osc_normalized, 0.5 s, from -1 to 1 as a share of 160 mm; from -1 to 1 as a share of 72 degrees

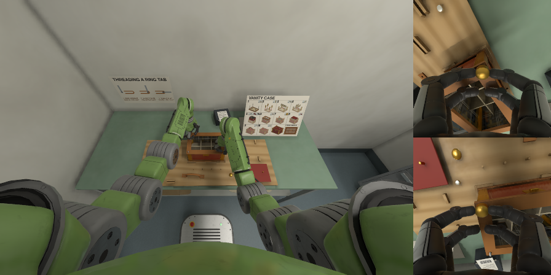R 517 -107 133, 7 -1 -100, 13 99 0, 18, tips 19 -17 130, 18 17 131, -18 11 129, -18 -12 129. L 624 96 130, -4 -6 -100, 86 -50 -1, 19, tips 18 18 130, 18 -17 130, -18 -12 129, -18 12 129. Base. Head 0 56. Camera 105 0 877, 56 0 -83, 0 -100 0

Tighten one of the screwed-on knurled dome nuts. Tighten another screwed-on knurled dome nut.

[-0.072, -0.080, 0.000, 0.000, -0.001, -0.822, 0.95, 0.002, 0.007, -0.003, 0.000, -0.014, -0.006, 0.000, -0.020, -0.009, 0.000, 0.023, -0.008, -0.047, 0.105, -0.003, -0.006, -0.003, -0.832, 0.96, 0.000, -0.023, -0.008, 0.000, 0.031, -0.014, 0.000, 0.031, -0.015, 0.000, -0.028, -0.014, 0.000, 0.000, 0.000, 0.000, 0.000]
